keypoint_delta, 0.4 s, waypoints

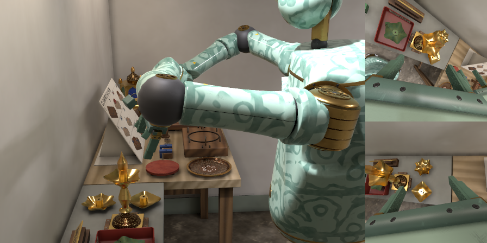R -142 472 1357, -61 77 -19, -30 0 95, 100. L -110 417 1103, -34 90 27, -23 -36 90, 97. Base. Camera 714, -1 31 95, 100 2 0

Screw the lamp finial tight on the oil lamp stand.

R500500500500500500500500500 L530498475471469511492503524 B500500500
